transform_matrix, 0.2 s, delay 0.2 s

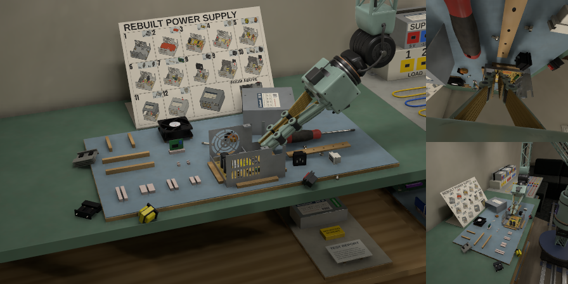R 490 479 58, -1 79 -61, -100 0 3, 8. Base. Camera -869 1013 816, 85 -24 -46, -29 -96 -3
matrix: -0.023 -1.000 -0.014 0.490 -0.615 0.003 0.788 0.479 -0.788 0.027 -0.615 0.058; gripper: 0.008
base: 0.000 0.000 0.000

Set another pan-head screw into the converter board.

matrix: -0.023 -1.000 -0.012 0.489 -0.613 0.005 0.790 0.482 -0.790 0.025 -0.613 0.054; gripper: 0.005
